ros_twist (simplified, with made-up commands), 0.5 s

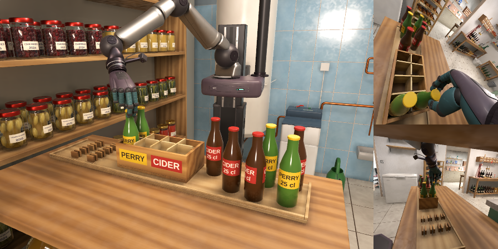R 633 -207 198, 0 0 -100, 67 74 0, 20, tips 15 27 124, 25 61 126, 6 62 126, -10 43 56, -22 42 51. Camera 1387 251 410, -91 -31 -28, -32 95 0

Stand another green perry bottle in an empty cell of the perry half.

twist: {linear: {x: -0.002, y: 0.000, z: -0.025}, angular: {x: 0.00, y: 0.00, z: 0.00}}
gripper: {position: 0.007}
thumb: {thumb_x: -0.005, thumb_y: -0.049, thumb_z: 0.014}
index: {index_x: 0.006, index_y: 0.027, index_z: 0.009}
middle: {middle_x: 0.001, middle_y: 0.022, middle_z: 0.009}
ring: {ring_x: 0.000, ring_y: 0.000, ring_z: 0.000}
little: {little_x: 0.000, little_y: 0.000, little_z: 0.000}
